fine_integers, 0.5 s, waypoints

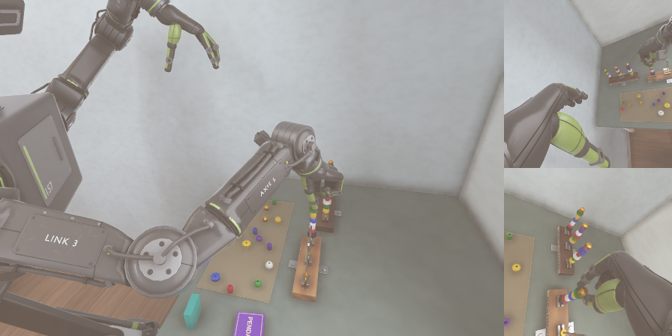R 660 -110 145, 1 0 -100, 87 50 1, 0, tips 5 37 124, 26 55 126, 7 44 77, -10 40 69, -21 39 62. L 425 142 438, 0 0 -100, -100 0 0, 96, tips 15 12 123, 21 -106 124, 4 -106 125, -13 -107 122, -28 -104 102. Base. Camera 393 -632 544, 19 86 -47, 97 -24 -4
66042,-10994,14547,15651,27092,112,0,459,3741,12429,2588,5454,12615,654,4431,7711,-963,4004,6946,-2077,3912,6222,42498,14166,43817,22219,-22190,-15,9600,1504,1196,12309,2111,-10564,12424,399,-10617,12531,-1256,-10691,12153,-2816,-10436,10223,0,0,0

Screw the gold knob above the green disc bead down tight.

66032,-10995,14594,15716,27230,15,0,1392,3682,12385,1870,5419,12527,655,4430,7629,-967,4009,6819,-2044,3916,6182,42513,14144,43815,22227,-22194,-19,9600,1502,1195,12310,2112,-10563,12425,399,-10616,12531,-1257,-10692,12153,-2817,-10435,10224,-18,32,0
